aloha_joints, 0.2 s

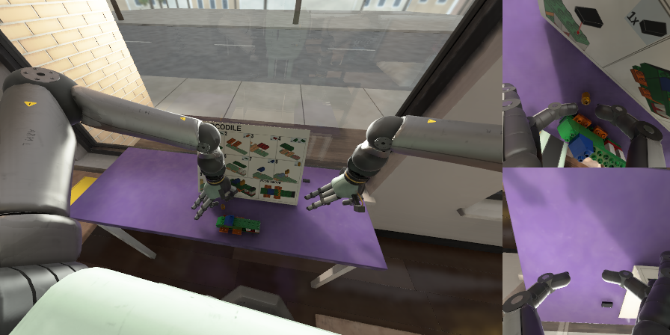R joints 107 40 -115 109 -72 8 55, 501 -212 79, -1 0 -100, -21 98 1, 43, tips 0 -31 129, 23 102 129, 0 29 130, -23 99 133. L joints 108 40 -124 120 -64 1 -64, 442 202 38, 0 0 -100, 64 -77 0, 22, tips 0 21 129, 23 -101 130, 0 -19 131, -23 -102 129. Torso joints 594. Base. Camera 132 17 610, 66 15 -74, 21 -98 0
[1.888, 0.702, -2.158, 2.101, -1.125, 0.019, -1.112, 0.18, 0.000, 0.021, 0.129, 0.023, -0.101, 0.130, 0.000, -0.019, 0.131, -0.023, -0.102, 0.129, 1.872, 0.700, -2.014, 1.899, -1.263, 0.145, 0.953, 0.34, 0.000, -0.031, 0.129, 0.023, 0.102, 0.129, 0.000, 0.029, 0.130, -0.023, 0.099, 0.133, 0.594, 0.000, 0.000, 0.000]

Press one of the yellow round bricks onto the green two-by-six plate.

[1.889, 0.702, -2.158, 2.098, -1.127, 0.023, -1.115, 0.17, 0.000, 0.021, 0.129, 0.023, -0.103, 0.129, 0.000, -0.019, 0.131, -0.023, -0.103, 0.130, 1.868, 0.664, -2.033, 1.726, -1.265, 0.192, 0.964, 0.34, 0.000, -0.031, 0.129, 0.023, 0.102, 0.129, 0.000, 0.029, 0.130, -0.023, 0.103, 0.129, 0.593, 0.000, 0.000, 0.000]
